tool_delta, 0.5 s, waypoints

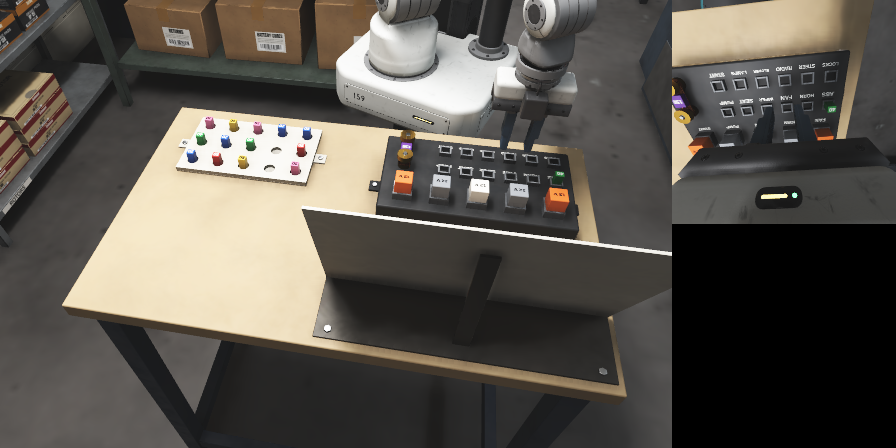R 283 560 649, 0 100 -1, 98 0 -18, 27. Base. Camera 679, -1 76 65, 100 2 0

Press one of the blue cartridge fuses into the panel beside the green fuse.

R544302516501501499500
